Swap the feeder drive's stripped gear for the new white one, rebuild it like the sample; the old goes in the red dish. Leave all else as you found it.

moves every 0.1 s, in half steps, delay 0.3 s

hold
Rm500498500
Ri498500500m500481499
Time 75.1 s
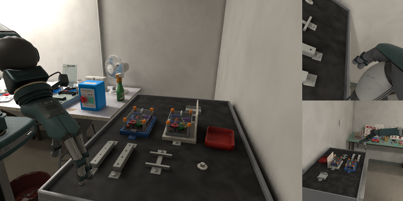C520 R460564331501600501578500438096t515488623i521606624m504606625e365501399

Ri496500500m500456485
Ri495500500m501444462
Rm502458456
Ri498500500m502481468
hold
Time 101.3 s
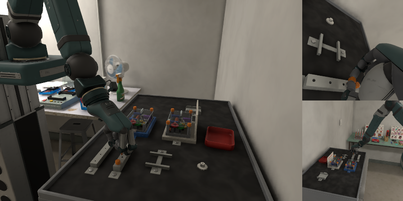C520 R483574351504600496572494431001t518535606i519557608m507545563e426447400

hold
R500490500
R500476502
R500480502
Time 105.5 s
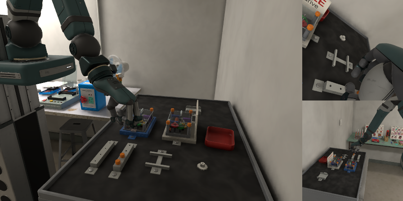C520 R484561370502600492583494445006t517532606i518562608m506543574e421435414

R508502612496470502500
R510502612496468502500
R509510608496468502500
R509520600496470502500
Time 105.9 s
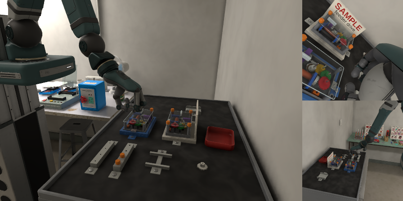C520 R485561390502599488593494463006t517532606i518562608m506543574e421432421

R507532572498478502500
R505540542498488500500
R503536520500494500500
R503524508
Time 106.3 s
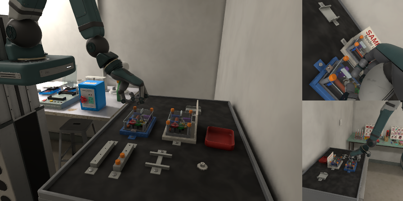C520 R486564411503599485599494485006t517532606i518562608m506543574e424431429

hold
hold
R500502500
R500502500
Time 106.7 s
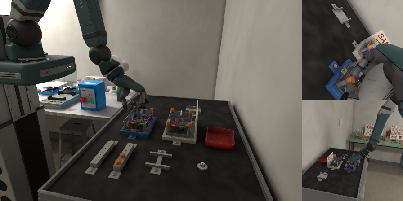C520 R487570414504599485599495488006t517532606i518562607m506543574e430435430

Rt500505500i500496501
hold
Rt500501500i500496500
Rt501498499i501495500
hold
Ri500498501
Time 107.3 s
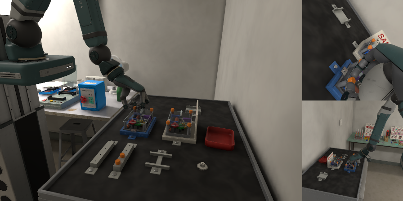C520 R487570414504599485599494488003t517534607i518560608m506543574e430435430

Rt500507498i500497498m500501499
Rt501513495i501492495m501500497
Rt502517492i503487492
R500494498m500500497
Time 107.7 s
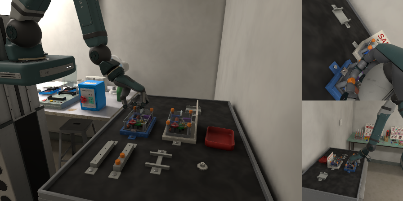C520 R487570414504599485599494488003t518532606i519556607m506543574e430435430

R500486498t502515492i503486492m500500497
R500480498i503486491m500500497
R500478500m500500497
R500486500m500500497
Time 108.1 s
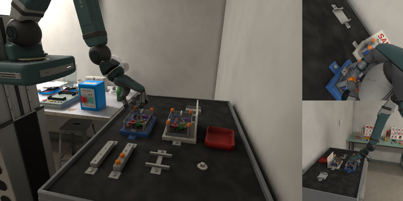C520 R487569414504599485599495488000t518536605i519556607m506543571e430435430

Rt501510495i502489493m500500497
Rt500506498i501492496m500500497
Rt501505498i501493496m500500497
R500498496t501505498m500501498
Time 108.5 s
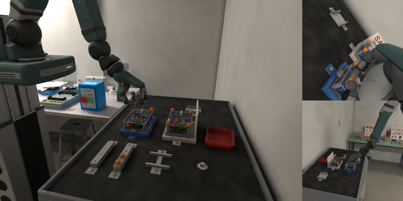C520 R487566414504599485599495488000t518536605i519556607m507543567e426433431

R499494484500504500500t501504498i500495497
R500492466500508500500t501504499i500496498m500501499
R498494442500514500500t501503499m500501499
R497498420500518500500i501497498m500501500
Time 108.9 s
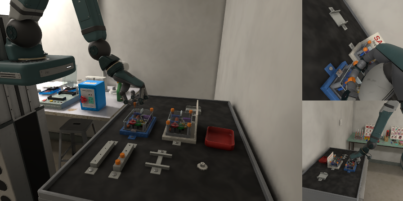C520 R487566414503599485599495488000t517535606i520556607m507544564e426432431

R496500406500522500500
R495500398500522500500i500496498
R495500396498522500500t500504498
R493500394498522500500i501495498
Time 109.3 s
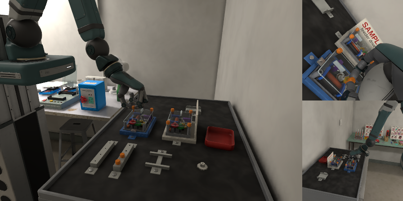C520 R487565400502599485597495477002t518534606i519556608m507545563e425433426

R493500394498520500500t500505498i501494497
R493502396498518500500t500506498
R493508402498518500500t501506498
R494518416500514500500m500500499
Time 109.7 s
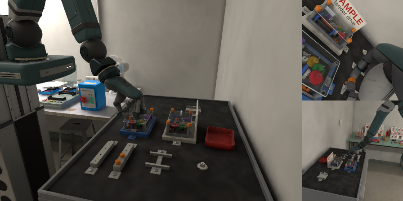C520 R486565378499599485592495461002t518534606i519556608m507545563e424435417

R496526444500510500500
R496530472
R497520490
R498506496
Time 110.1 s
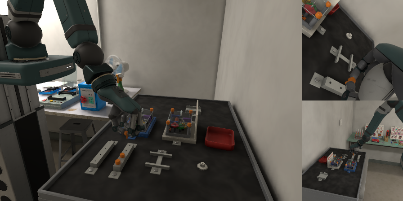C520 R485568360497599485587495451002t518534606i519556608m507545563e425440408

hold
hold
R500510500
R500520502
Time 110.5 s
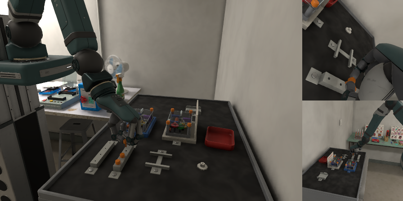C520 R485571357497599485586495450002t518534606i519556608m507545562e426443405

R500518502
R500512500
hold
R500502500
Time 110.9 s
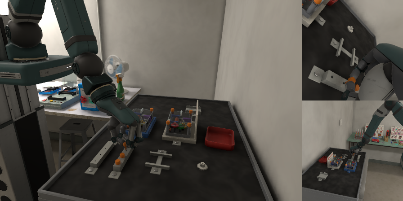C520 R485574358497599485586495450002t518534606i519556608m507545562e428445404

Rt500504498i501495497
Rt500502499i501497498m500500501
Rm500499502
R500508500m500499503
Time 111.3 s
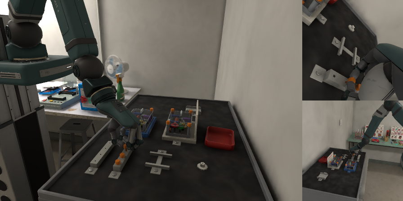C520 R485575358497599485586495450002t518534606i519556607m507545562e428446404

R500514500m500499503
hold
R500502500
R500500500
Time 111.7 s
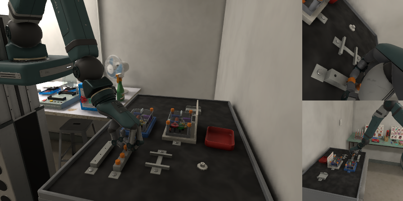C520 R485576358497599485586495450002t518534606i519556607m507544565e429447403

hold
Rt500502499i500498499
Rt500501500i500499500
Rt500499500i500501500
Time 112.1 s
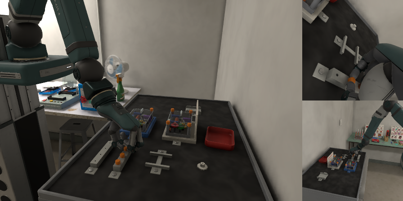C520 R485577358497599485586495450002t518534606i519556607m507544566e429447403

Rt500496500i500503500
Rt500496500
hold
Rt500501500i499503500m500500503
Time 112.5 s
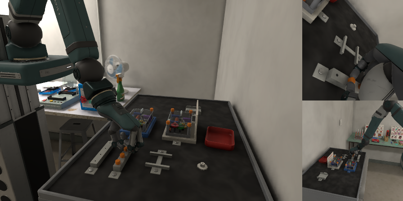C520 R485577357497599485586495450004t518533607i519558608m507544566e429447403

Rm500500505
Rm500500505
hold
Rm500500502
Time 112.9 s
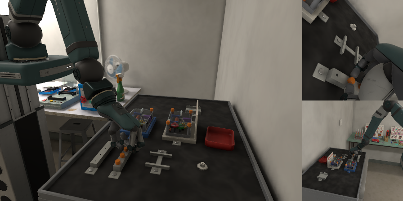C520 R485577357497599485586495450007t518531607i518561608m507544569e429447403

R500496500m500500502
R500482500
R500464502m500500502
R503442512502502498500
R508430526506502496500
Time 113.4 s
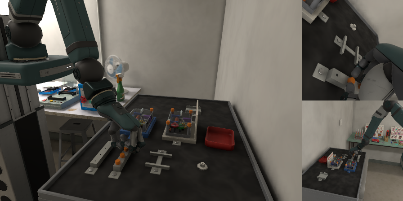C520 R485576358497599485586495450007t518532606i518562608m507544572e428446404

R518442551506498496500
R525466576506494496500
R530486590508490497500
R531496596508488497500
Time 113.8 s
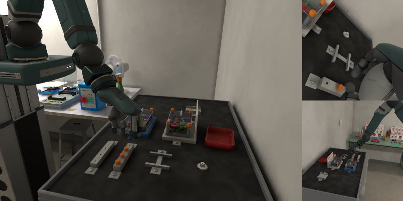C520 R486565360499599486586494449007t518532606i518562608m507544574e424439409

R533500598508488495500
R533502600508488495500
R533500598508488497500
R533502598508488497500
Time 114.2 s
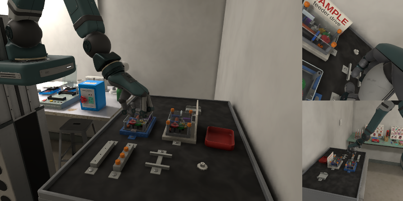C520 R492560381503600492589494455007t518532606i518562608m507544574e424434420

R530514592508488497500
R528528580506490498500
R520538553506494498500
R510540525
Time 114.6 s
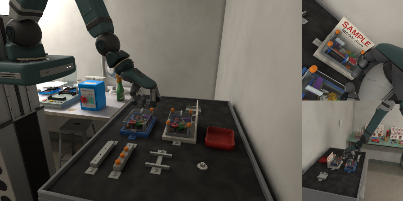C520 R499561401506600497593494463007t518532606i518562608m507544574e428434427

R503532510
R500520504502502500500
R500512502
hold
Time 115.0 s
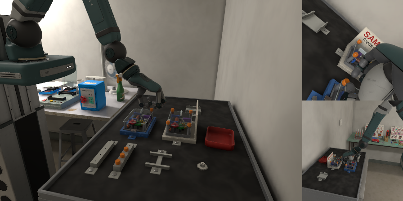C520 R502569411507600501594494466006t518532606i518562608m507544574e434439428

hold
R500502502
R500500502
hold
R500504500t500504501i501495500
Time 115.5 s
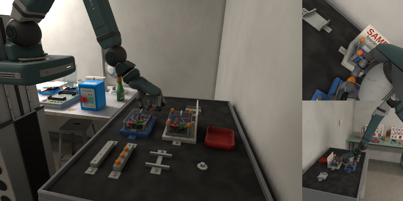C520 R502570411506600501594494466006t518532606i518562608m507544574e435440428

hold
Ri501495500
Rt500498500i500499500
Rt501504497i501494496m500500499
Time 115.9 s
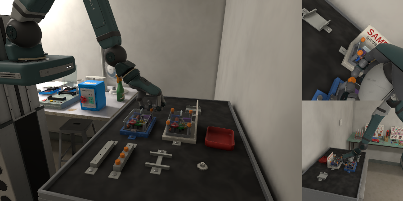C520 R502570411507600502594494466004t518533606i518560608m507544574e435440428

Rt501511494i502489493m500500497
Rt502516492i503486491
R500496500t501514493m500500497
R500488500t501515493i502486492m500500497
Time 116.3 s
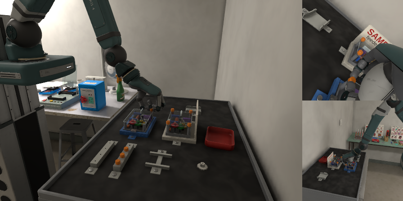C520 R502570411506600502594494466001t518534605i519557607m507544573e435440428

R502478500i503486492m500500497
R500474500t501515492i503485492m500500497
R500486502t501511495i501488494m500500497
R500496502t502507497i501492496m500500497
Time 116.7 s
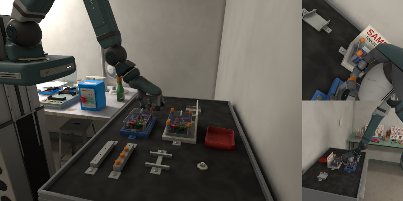C520 R502569411506600502594494466000t518536605i519556607m507544569e434439428

Rt502506498i500493496m500500497
Rm500500497
R500498496t502506497i501494496m500501498
R495496482500504500500t502505498i501495497m500501498
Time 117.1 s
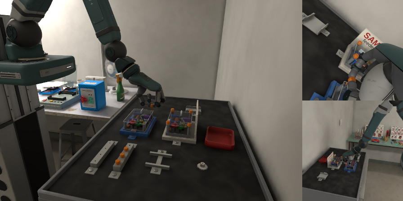C520 R502566411507600502594494466000t516536605i520556608m507544566e432437429

R488492465500508500500t502504498i501496497
R480494441500514500500t501503499i500496498
R472498420500518500500
R468500406500522500500i500497499m500500501
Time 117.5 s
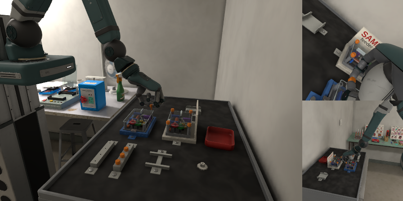C520 R501565408507600501593494463001t518535606i519557608m507545563e431437427

R465500398500522500500i501496498
R463500396498522500500
R463502396498522500500t501505498
R465508402500522500500i501495497
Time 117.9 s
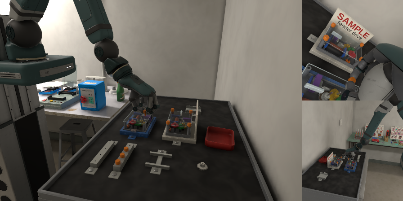C520 R495565389507600500586494449002t518535606i518557608m507545563e428437420

R468516412500520500500t501506497m500500499
R478526439498512500500i501494497
R488530469498506500500
R493520486t501504498i501495498
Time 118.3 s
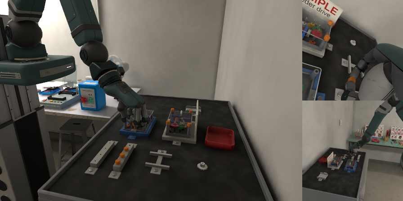C520 R489566371507600500578494437001t518535606i519557608m507545563e426438413

Rt500502499i500497499
Ri500498499m500500502
Rm500500503
R500502500
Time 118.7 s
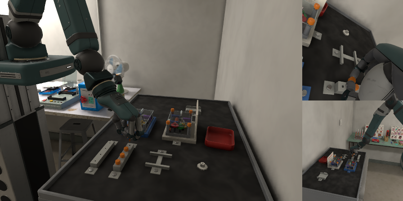C520 R486571365507600499575494434001t518535606i519557608m507545563e427443407

R502510500m500499502
R502518500
R500518500
R500514500
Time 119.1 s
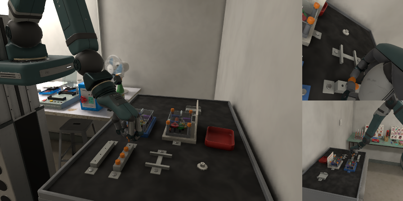C520 R486572365507600499575494434002t518535606i518557608m507545565e427443407

hold
hold
R500488500t501503499i501496498
R500476500t501504499m500501499
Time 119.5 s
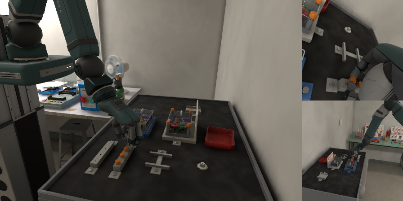C520 R486575365507600499575494434001t518535605i518557608m507544566e429445406

R500480502t501503499m500501498
Rt500502500i500497499m500501499
Rm500500501
hold
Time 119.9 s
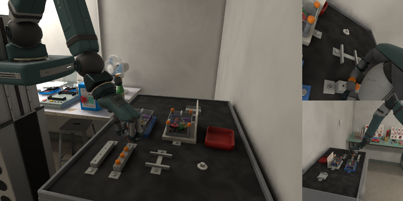C520 R486572364507600499575494434001t518535606i519557608m507544566e427443407

R500502500
R500510500
R500518500
R500518500
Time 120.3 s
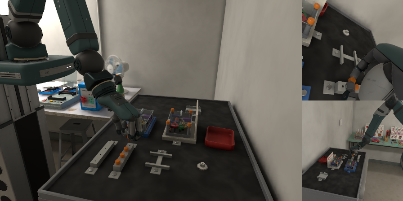C520 R487571365507600499575494434002t518534606i518557608m507544566e427443407

R500512500
R500506500
hold
hold
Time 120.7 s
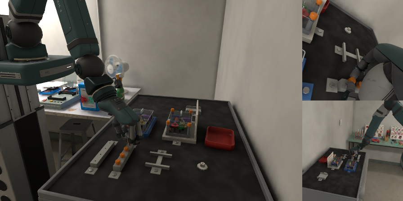C520 R487575365507600499575494434002t518534606i518557608m507544566e429445406

hold
R500506500
R500514500
hold
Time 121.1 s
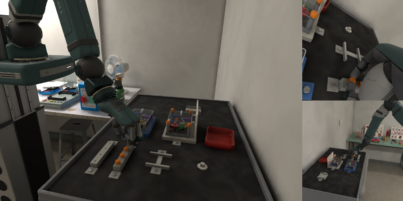C520 R487575365507600499575494434002t518534606i518557608m507544566e429445406

hold
hold
Ri500498499m500500501
Rt500501500i500499500m500500501
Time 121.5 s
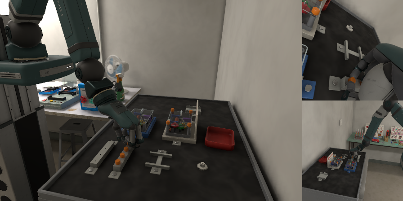C520 R487577365507600499575494434002t518534606i518557608m507544566e430446405

Rt500499500i500501500m500500499
Rt500497500i500503500m500500499
Rt500496501i500503500
hold
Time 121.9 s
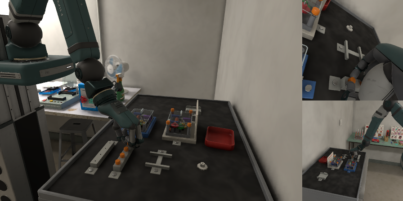C520 R487577365507600499575494434003t518534607i518558608m507544566e430446405

Rt500498500
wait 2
Rt500501500i499502500m500499503
Rt500502500i500502499m500499505
R500498500i500499499m499499508
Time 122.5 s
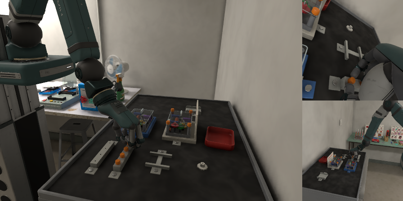C520 R487577365507600499575494434008t518530606i518561608m507544566e430446405

R500482500t500502499i501496499m499500505
R500466506500498500500t501503498i501494498m500501500
R504454528498492500500t501505498i501495498m500500497
R508454554496486500500t500501501i499502501m500500502
